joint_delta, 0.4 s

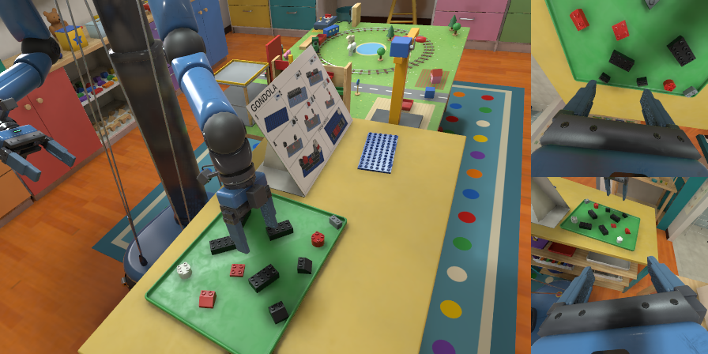R joints -1 -15 108 55 -72 81, 417 -38 250, 33 78 -53, 92 -15 35, 94. L joints 24 18 70 -3 -71 31, 554 439 149, 24 16 -96, -80 58 -11, 79. Torso joints 845. Base. Camera 1035 551 709, -76 -12 -64, -6 99 -12

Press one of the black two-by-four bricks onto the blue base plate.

R500499501500500500500 L488556367484557361500 B500500500
